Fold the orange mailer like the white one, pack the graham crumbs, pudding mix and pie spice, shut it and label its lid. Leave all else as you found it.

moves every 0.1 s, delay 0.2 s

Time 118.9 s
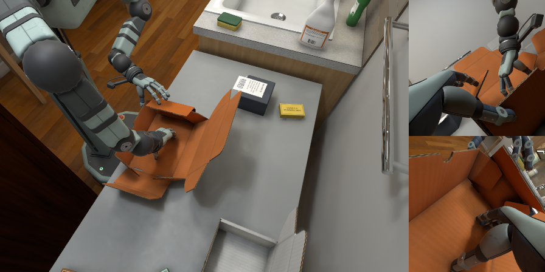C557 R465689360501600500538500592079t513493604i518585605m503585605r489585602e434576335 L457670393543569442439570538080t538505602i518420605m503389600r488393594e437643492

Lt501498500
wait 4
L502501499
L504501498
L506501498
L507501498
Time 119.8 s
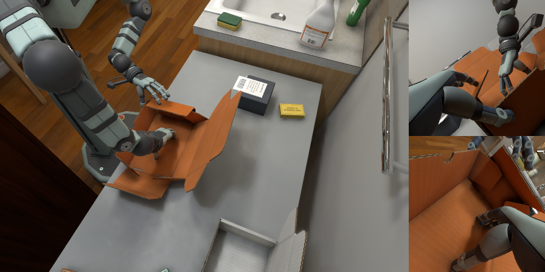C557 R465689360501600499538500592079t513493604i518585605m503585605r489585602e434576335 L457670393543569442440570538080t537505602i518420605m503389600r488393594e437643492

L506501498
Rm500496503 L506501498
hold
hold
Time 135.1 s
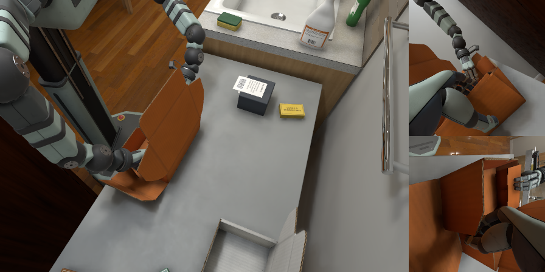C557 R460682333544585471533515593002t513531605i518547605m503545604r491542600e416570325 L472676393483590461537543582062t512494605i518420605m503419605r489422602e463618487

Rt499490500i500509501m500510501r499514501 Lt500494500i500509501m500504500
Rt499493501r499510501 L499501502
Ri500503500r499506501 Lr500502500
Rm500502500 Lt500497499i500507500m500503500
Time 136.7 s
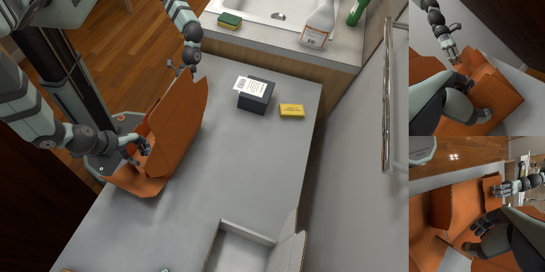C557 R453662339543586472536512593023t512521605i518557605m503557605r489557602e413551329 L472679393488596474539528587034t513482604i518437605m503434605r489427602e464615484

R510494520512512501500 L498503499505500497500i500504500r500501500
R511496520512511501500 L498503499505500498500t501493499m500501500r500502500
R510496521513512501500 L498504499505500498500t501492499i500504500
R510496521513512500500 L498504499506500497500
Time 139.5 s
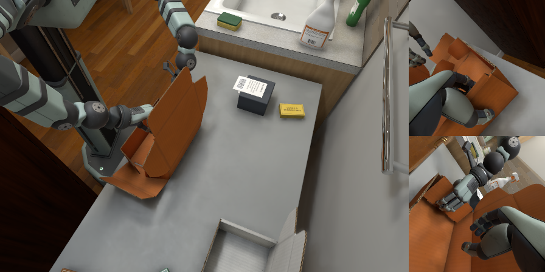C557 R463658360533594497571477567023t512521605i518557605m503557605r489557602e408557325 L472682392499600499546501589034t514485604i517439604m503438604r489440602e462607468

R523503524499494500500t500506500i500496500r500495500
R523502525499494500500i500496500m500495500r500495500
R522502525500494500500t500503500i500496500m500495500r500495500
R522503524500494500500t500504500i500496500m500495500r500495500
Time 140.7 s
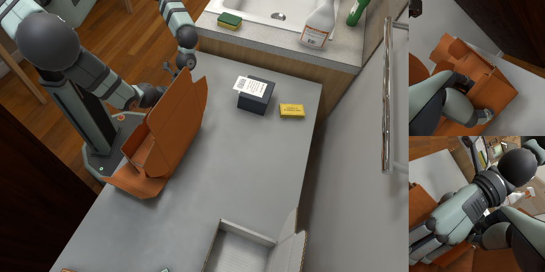C557 R487667387533594501559478578000t512536604i518544605m503543605r489542602e437568339 L472682392499600499546501589034t514485604i517439604m503438604r489440602e462607469

R498510499t501505498i498495498m500498499
R497513497t500497501i496500500m499500500
Rt500497501i499501501
Ri500501501
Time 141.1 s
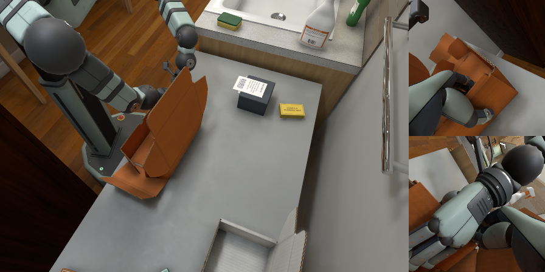C557 R487668388535594503558476578000t511541602i518541604m503541604r489542602e438569339 L471682392500600499546501589033t513484604i517439604m503437604r489440602e462607468

Rt501498500i501501501m500500501
Rt500498500i501502501m500501501
R499513495t500498500 Lt502476494i500512498m501504499
Rt500498499i501503501 L499510501t500492499i500504500m500501500r500501500
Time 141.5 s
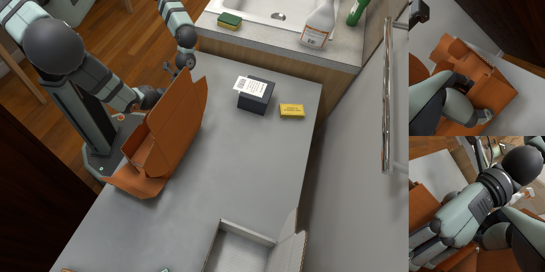C557 R487668388535594503558476578000t511540602i518540605m503540605r489542602e438569339 L471682392500600499546501589033t513484604i517439604m503438604r489440602e462607468

Rt499498500 L499507501t500501500i500499500m500499500r500499500
Rt499498500i502504502 L500505501
Rt499498500 L500503501i500499500m500499500r500499500
R498513496 Lt500499500m500499500r500499500
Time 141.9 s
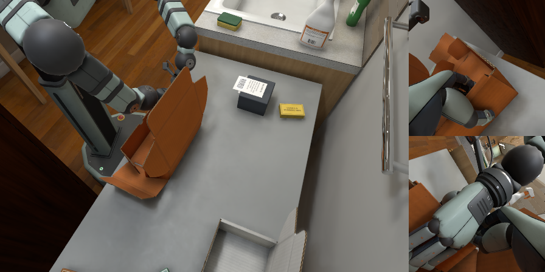C557 R487668388535594503558476578000t511539601i519540605m503540605r489542602e438569339 L471683392500600499546501589037t513487604i517437604m503437604r489439602e462607468

Rt498497500m499502501 Lt500502500i500498500m500497500r500497500
Lt500506500i500493501m500492501r500492500
R498513496498500501500r500497500 Lt500508500i500489501m500489501r501490500
Rr500496500 Lt500505500i501490501r500491500
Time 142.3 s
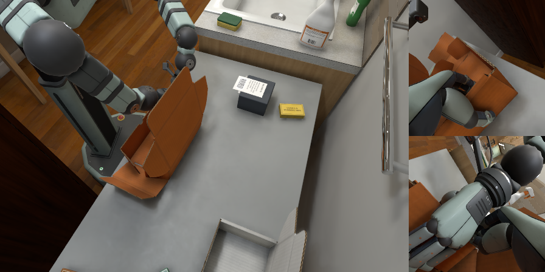C557 R488668388535594503558476578000t511538601i519540605m502540604r489542602e438569339 L471683392500600500546500589047t513491604i517431605m503431605r489433602e462607468

Li501493500m500497500r500496500
Ri502505501
Lt500499500i500501500m501502500
Lt500497500m501500500r500502500
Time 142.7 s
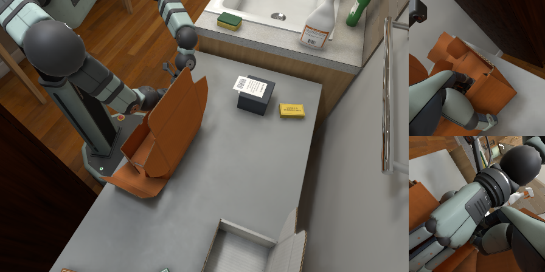C557 R488668388535594504558475578000t511538601i520541605m502541605r489538602e438569339 L471683392500600500546500589058t513494604i518423605m503425605r489427602e462608468

Ri501504502 Lt500494500i500505500r500505500
Lt500494500i500505500r500505500
Lt500495500i500505500r500500501
L501500501t499496500i500499500r500499500
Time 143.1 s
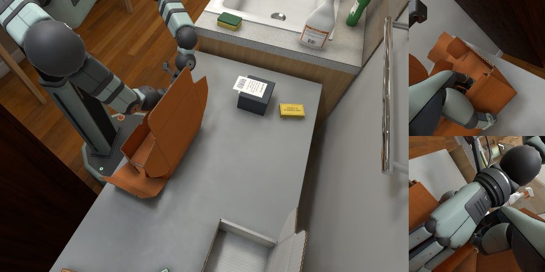C557 R488668388535594504558475578000t511538601i520540605m502541605r489538602e438569339 L471683392500600500546500589051t513489604i518426605m504425605r489430602e462608468

Ri501504501 Lt499496500i500499500
Lt500496500i500504500m500502500r500501500
Rm501499500 Lt501485498i500513500m500506500r500503500
Lt502474493i499519498m500509499r500504500
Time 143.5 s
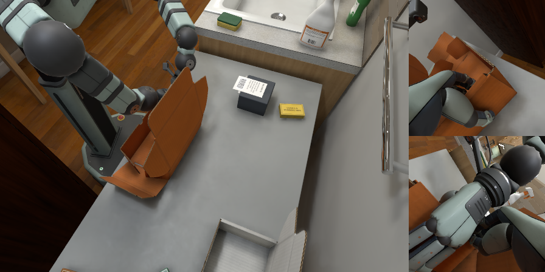C557 R488668388535594504558475578000t510537601i519540605m502542606r489538602e438569339 L471683392500600500546500589048t513486604i518426605m504425605r489429602e462607468

Rt499500500 Lt502472492i499518498m500508499r500504499
Lt502471490i499519496m500509499r500505499
Rm500499499 Lt502472490i500519496m500508499r500504500
Ri501504502 Lt503471490i500520496m500508499r500504500
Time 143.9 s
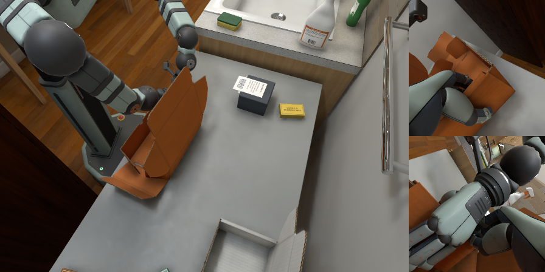C557 R488668388535594504558475578000t510537601i519540604m503542606r489538602e438569339 L472683393500600500546500589035t513481604i517433605m504433605r489434602e462608469

hold
Rt499500501 Li500518496r500504500
Lt502470489
hold
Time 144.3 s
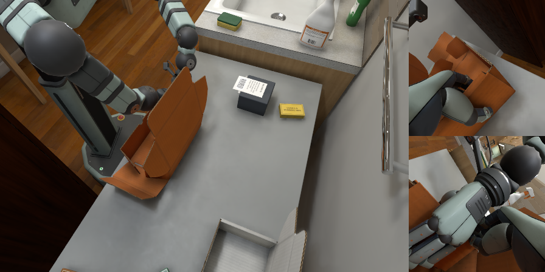C557 R488668388535594504558476578000t510537602i519539605m502542606r489538602e438569339 L472683393500600500546500589033t513481604i518435605m504435605r489437602e462607469

hold
R498511496
R497504495
R496495493
R494488492499503501500i500501500 Lr501504499
R489484491500506501500r500504500
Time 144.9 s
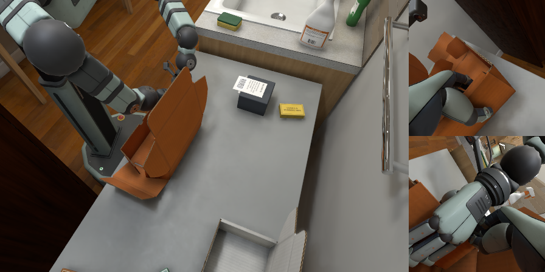C557 R487667386533594502559477578000t510537602i520543606m502542606r489538602e437567338 L472683392499600500546500589033t513480604i518435605m504435605r489437602e462608469

R481486485502513503500i499499500
R476490480503517504500
R483495487502512502500i499499499e481499488
R495499497500504501500e494501496
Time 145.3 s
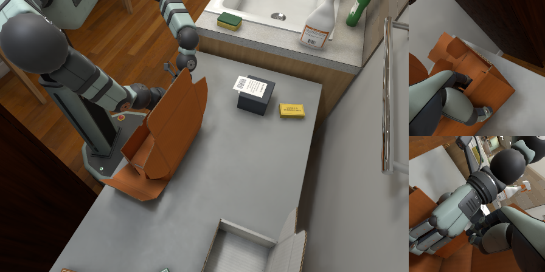C557 R481662380530595500570478568000t510537602i519543606m502542606r489541602e427562332 L472683392499600500546500589032t513480604i518435605m504435605r490437602e463608469

R500500501i499499499
hold
hold
hold
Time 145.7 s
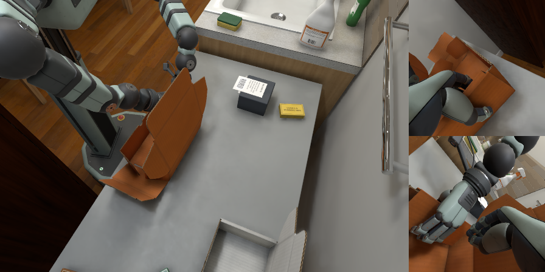C557 R479661378529596498575479563000t510537602i518543605m502542606r489542602e426562331 L472683392499600500546500589032t513480604i518435605m504435605r490437602e463608469

R498499501i500498500 L497499502
R497499502
Ri499498499 L498499502
Ri499498499
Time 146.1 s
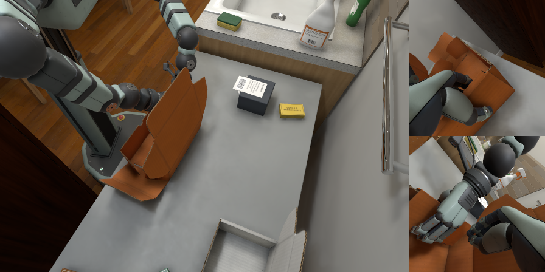C557 R478661378529596498575479563000t510537602i518543605m502542606r489542602e425562331 L471683392499600500546500589032t513480604i518435605m504435605r490437602e463608469

hold
hold
R488497489501510502500t499497500i500501500m500501500r500503501
R476494478503519504500t499482503i501515503m499515503r499512503
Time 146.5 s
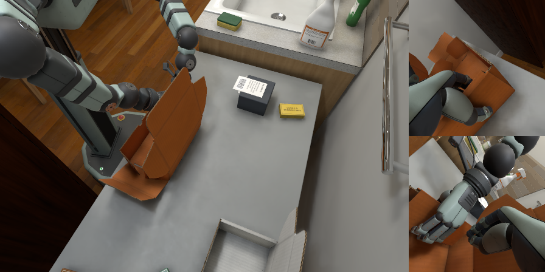C557 R478661377528596498576479562000t510537602i518542605m502542606r489542602e425562331 L471683392499600500546500589032t513480604i518435605m504435605r490437602e463608470

R472493474504521504500t498466503i501533502m499533502r498534502
R474494473503521505500t500461501i500534500m500534500r499537499
R478497472503522505500t502472499m502523498r501527497
R481500472503522505500t502485498i499514497m502514497r502512497
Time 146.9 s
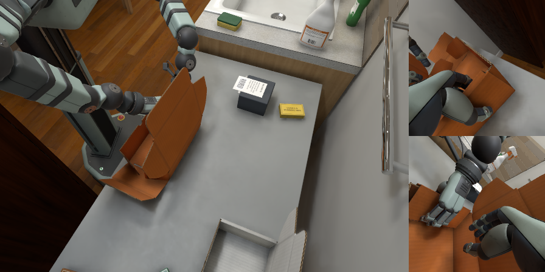C557 R466659365520598495593483532059t509503605i518574607m501574608r488576604e412560325 L471683392500600500546500589032t513480604i518435605m504435605r490437602e463608470

R483501470503521505500t502494499r501505499
R484501468503521505500t501498500i500504499
R483502467503521505500t501500500
R483502467503521505500
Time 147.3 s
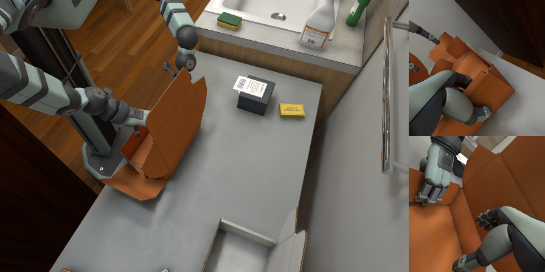C557 R459660351511599496599489499078t511493604i518584605m503584605r489584603e405555325 L471683392499600500546500589032t513480604i518435605m504435605r490437602e463608470

R484502468503521505500t501501500
R485502470502520505500e502489505
R491500482501513503500t501500501e501494503
hold
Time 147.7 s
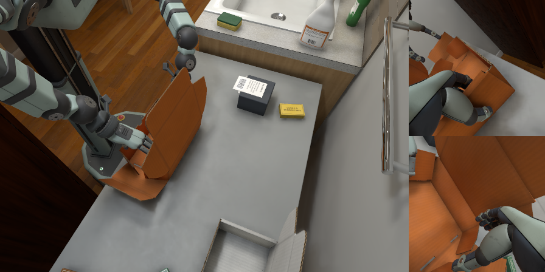C557 R453661338503600498596496472077t512494604i518584605m503584605r489584603e405549327 L471683392499600500546500589032t513480604i518435605m504435605r490437602e463608470

hold
R499500502
R499501501500500500500t500499500i500502500m500502500r500502499
R498504499500504500500
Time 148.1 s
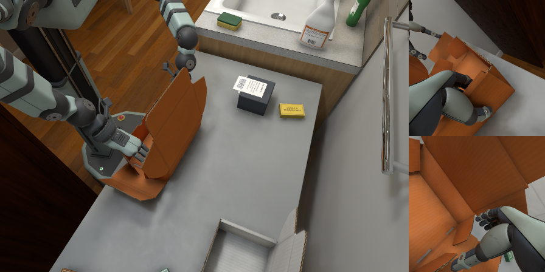C557 R452661336502600498595497468077t512494605i518584605m503584605r489584603e405549327 L471683392499600500546500589032t513480604i518435605m504435605r490437602e463608470

R498508497500508500500m500502500
R498510496500510500500t500499500
R497510497500510500500
R498511498
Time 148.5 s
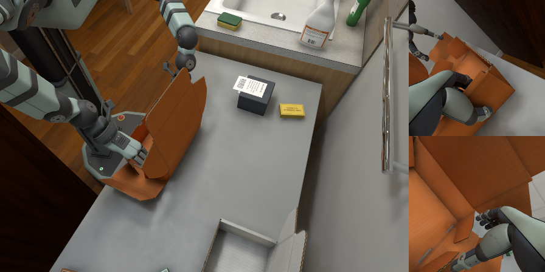C557 R452665335502600498590498456080t512493604i518586605m503586605r489586602e406552326 L471683392499600500546500589032t513480604i518435605m504435605r490437602e463608470

R499511500
R499506501
hold
R499499501499500500500
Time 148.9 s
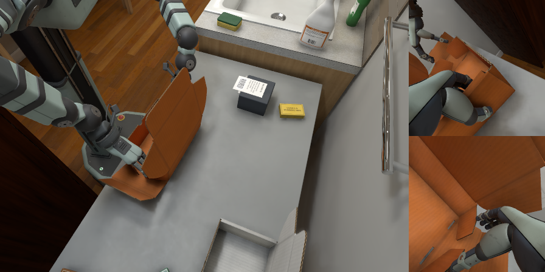C557 R451669334502600498589498454080t512492604i518586605m503586605r489586602e406557324 L471683392499600500546500589032t513480604i518435605m504435605r490437602e463608470

hold
hold
R500502500 Lt502478493i499513498m500505499r500503499
R501505499 Lt500492499i500504500m500502500r500501500
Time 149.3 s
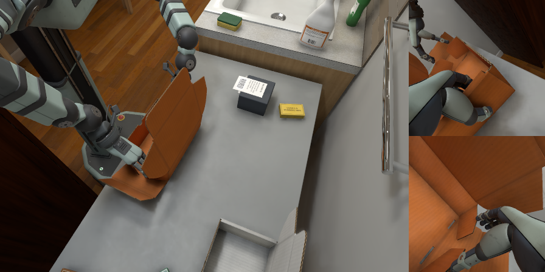C557 R451669334502600498589497454080t512492604i518586605m503586605r489586602e406557324 L471683392499600500546500589032t513480604i518435605m504435605r490437602e463608470

R500504500 Lt500501500i501500500m500499500r500499500
Li500500499
Rt501502501 L499500502i500500499m500499500r500499500
Lt500500499i499500500r500499500
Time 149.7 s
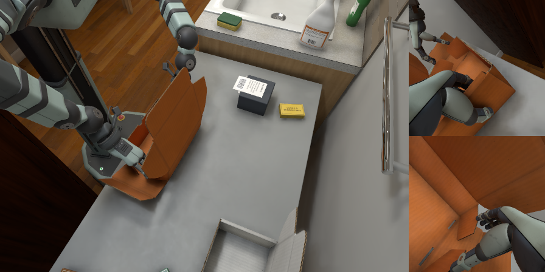C557 R452670334502600498589497454080t512491604i518586605m503586605r489586602e406559324 L471683392499600500546500589037t513482605i518433605m504433605r490435602e463608469

Rt501503501i499501500 Lt500502500i500498501m500497500r500497500
Lt500508500i500495501m500494500r500493500
Lt500509500i500495500m500493500r500493500
Rt502503501 Lt499506500i500496500m500494500r500496500
Rt502504501 Lm500499500r500501500
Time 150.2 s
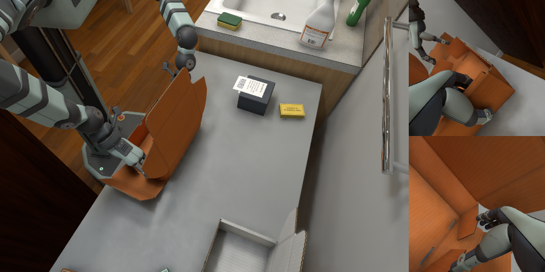C557 R452670334502600498589498454080t512491604i517587605m503586605r489586602e406559324 L471683392499600500546500589046t513487604i518428606m504428605r490430602e463608470

Lm500501500
Lm500503500
L500499500i499501499r500502500
R499501501i501499500
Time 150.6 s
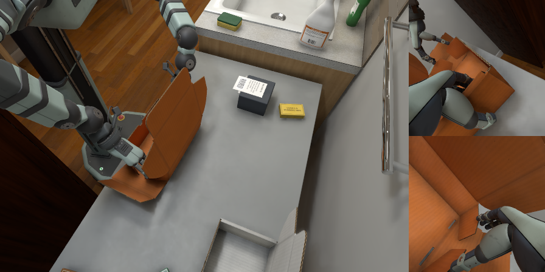C557 R452670334501600498589498454080t513492604i517587605m503586605r489586602e406559324 L471683392499600500546500589053t513491604i518425606m504425605r490429602e463608470

Li500502500m500502500r500502500
hold
Ri500501500 Lm499502500
R499501502t500506501i500496500m500497500r500495500
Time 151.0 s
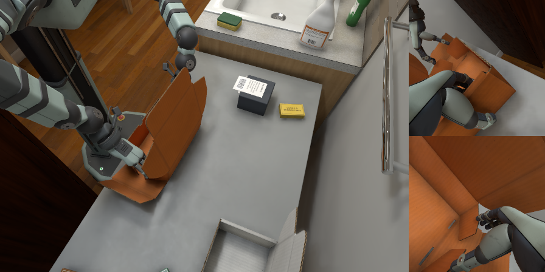C557 R452670334501600498589498454080t513492604i518586605m503586605r489586602e407559324 L471683392499600500546500589052t513491604i518427605m504427605r490430602e463608469

R499502503500501499500t500509501i500492500m500493500r500492500 Lr499501500
R500503504t500507501i500489500m500490500r500494500 Lm500502500
R500503504t502506500i500496500m500495500r500494500
R500504504t503505500i500496500m500495500r500495500 Lr500501500
